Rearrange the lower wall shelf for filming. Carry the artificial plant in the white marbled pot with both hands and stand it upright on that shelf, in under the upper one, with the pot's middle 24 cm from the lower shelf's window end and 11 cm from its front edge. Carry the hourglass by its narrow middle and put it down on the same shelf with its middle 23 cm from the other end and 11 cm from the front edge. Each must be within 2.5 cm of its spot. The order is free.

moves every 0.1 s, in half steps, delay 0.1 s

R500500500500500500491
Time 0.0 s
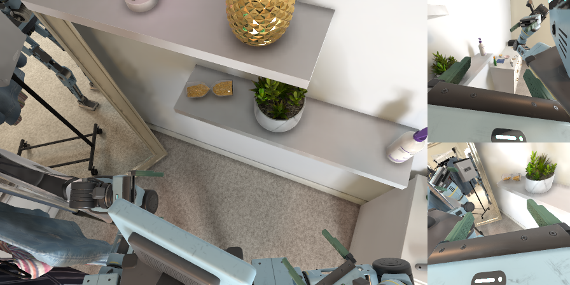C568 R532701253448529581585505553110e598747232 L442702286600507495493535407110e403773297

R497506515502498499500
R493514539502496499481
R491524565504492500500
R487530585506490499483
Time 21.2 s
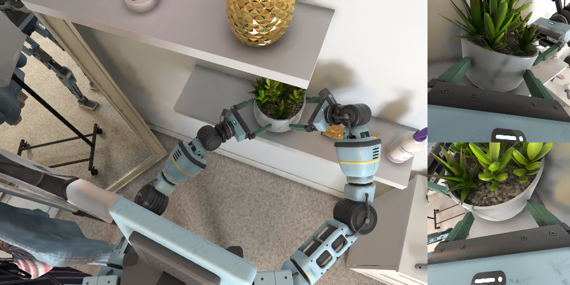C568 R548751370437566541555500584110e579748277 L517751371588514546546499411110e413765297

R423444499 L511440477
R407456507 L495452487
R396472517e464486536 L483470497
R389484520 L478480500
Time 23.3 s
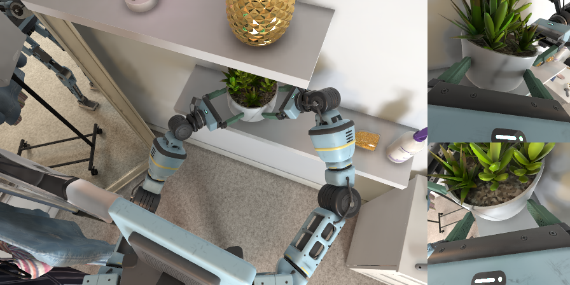C568 R524743377437567539553501585110e569744288 L493743378587515547548499412110e408772296

hold
hold
hold
hold
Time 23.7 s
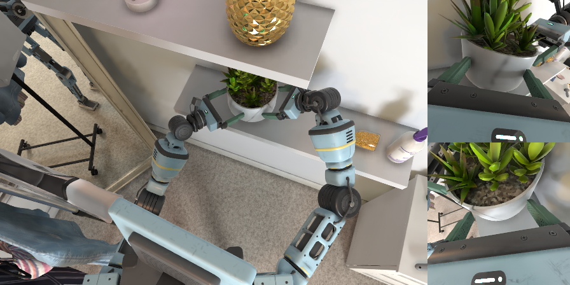C568 R524743377437567539553501585110e569744287 L493743378587514547548499412110e410773295

R440488501 L528490484
R425488507 L512490489
R408490513505486506500 L496492496
R403496516 L490496498
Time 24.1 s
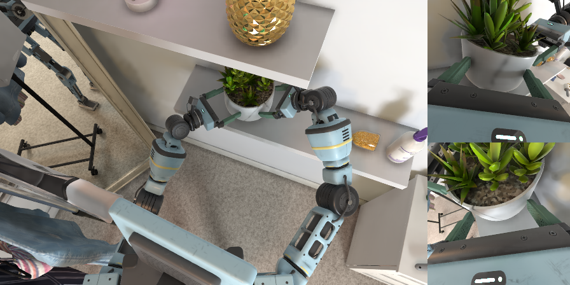C568 R519743379436567539553501585110e565743290 L488743380587514548548499412110e407774296

R412510513 L498512496
R425524507 L512528489
R442532500 L528534484
R451530496 L539532480
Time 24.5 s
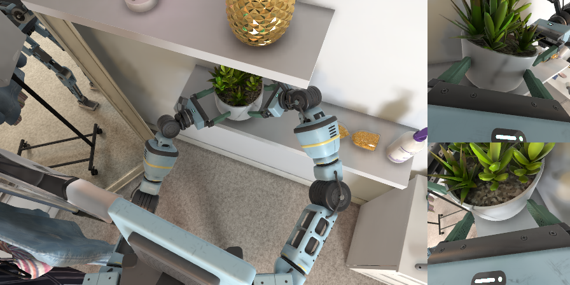C568 R512750382436567539553501585110e563747292 L481750383587514548548499413110e403778295

R456522493 L543524478
R454512494 L543516478
R454508494
L542502481
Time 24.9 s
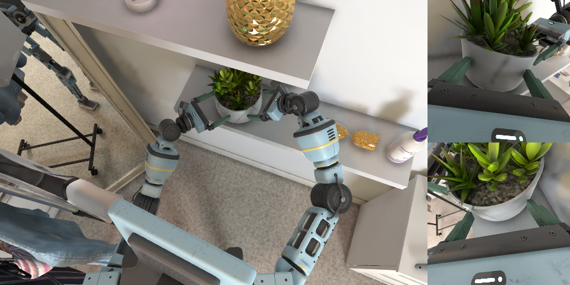C568 R511754382436566540553499585110e565749291 L480754383587513548549500413110e404781294

hold
L543502483
R458504497 L541502484
R467504497 L532502484
R479502495 L522502486
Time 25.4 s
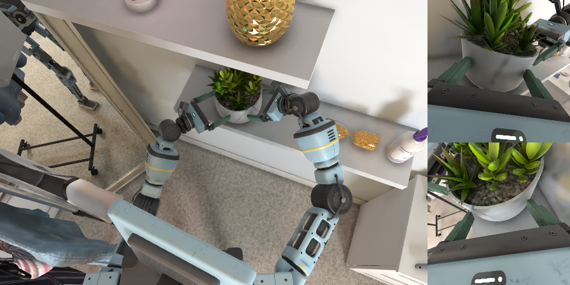C568 R511754382436565540553499585110e565750291 L480754383587513548548500413110e403781294

R494500492 L510502488
R508498489 L498500487497512504500
R525490478 L486500478496502502500
R541482466 L477498463498492501500
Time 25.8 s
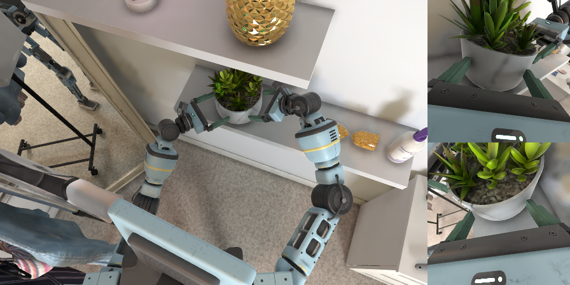C568 R513754380433564538549500587108e567750289 L480755381588514545545500411110e402783293

R542470454 L479498450501484502500
R540464451 L489496443502480499500
R532466457 L496500439500478500500
R522474469 L499500440500478500500e531556455
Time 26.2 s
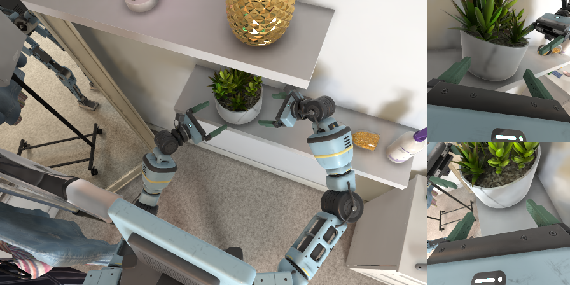C568 R522747371433564537548500588108e574749282 L476755370581514556557500418110e399796286

R512486483 L500498451500480500500e540544460
R504494494 L500500464500484500500
R500498500 L500500482
hold
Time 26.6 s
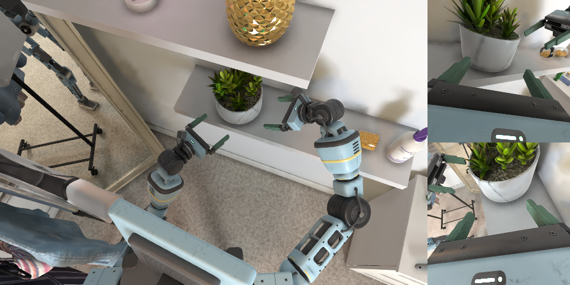C568 R524745367432564537548500588108e576748281 L476754360573514567568500426110e405803280

hold
hold
hold
hold
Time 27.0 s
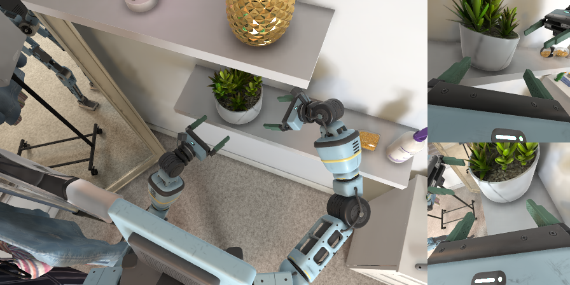C568 R524745367432564537548500588108e576748281 L476754360573514567567500426110e405803280

hold
hold
hold
hold
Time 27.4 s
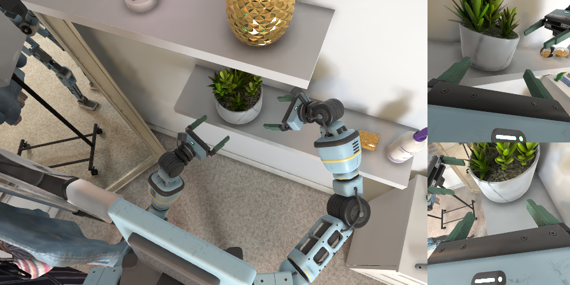C568 R524745368432564537548500588108e576748281 L476754360573514567567500426110e405803280

done
